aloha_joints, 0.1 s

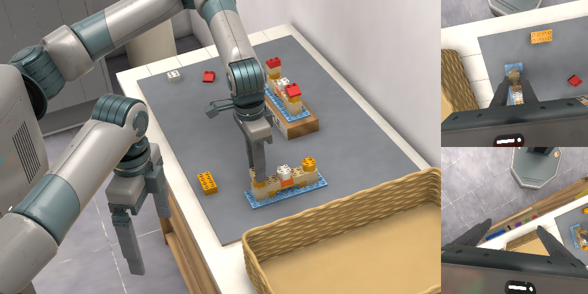R joints 114 39 -87 115 -65 98 -102, 493 -169 1039, 0 0 -100, 0 100 0, 128. L joints 108 47 -115 112 97 -75 95, 562 266 834, 0 0 -100, -56 83 0, 30. Torso joints 578. Base. Camera 967 -985 1931, -29 74 -61, 96 27 -13
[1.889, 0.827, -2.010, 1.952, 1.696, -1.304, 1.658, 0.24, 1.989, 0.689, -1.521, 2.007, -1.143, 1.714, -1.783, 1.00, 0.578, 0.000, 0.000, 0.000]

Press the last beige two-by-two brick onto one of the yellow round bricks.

[1.867, 0.824, -2.016, 1.948, 1.678, -1.288, 1.659, 0.00, 1.988, 0.687, -1.522, 2.003, -1.143, 1.714, -1.786, 1.00, 0.578, 0.000, 0.000, 0.000]
